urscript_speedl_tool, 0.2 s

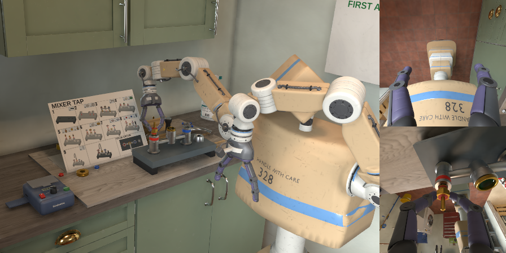R -116 675 1740, 17 91 -37, 91 0 41, 19, tips 0 -17 145, 0 18 146. L 165 591 1099, 0 100 0, -66 0 75, 126, tips 0 75 146, 0 -74 147. Base. Camera 864, 2 35 93, 100 -6 0

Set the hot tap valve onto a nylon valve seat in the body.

speedl(in_tool([0.010, 0.000, 0.023, 0.00, 0.00, 0.00]), a=5) # right
rq_move(247) # right
set_thumb([0.000, 0.000, 0.000]) # right
set_index([0.000, 0.000, 0.000]) # right
speedl(in_tool([0.000, 0.000, 0.000, 0.00, 0.00, 0.00]), a=5) # left
rq_move(0) # left
set_thumb([0.000, 0.000, 0.000]) # left
set_index([0.000, 0.000, 0.000]) # left
set_base([0.000, 0.000, 0.00])
